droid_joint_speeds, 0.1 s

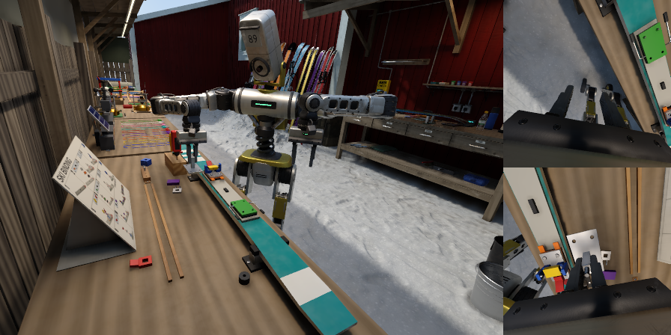R joints 77 58 -77 122 -95 95 18, 370 -220 174, 0 0 -100, 70 -71 0, 13. L joints 105 59 -97 121 -81 91 -118, 370 221 234, 0 0 -100, 0 -100 0, 50. Torso joints 459. Base. Camera 1209 271 515, -90 -25 -36, -29 95 6

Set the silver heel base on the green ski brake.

[0.05, -0.69, -0.05, -0.35, -0.08, 0.09, 0.32, 1.00, 0.00, 0.00, 0.00, 0.00, 0.00, 0.00, -0.01, 0.54, 0.000, 0.000, 0.000, 0.00]
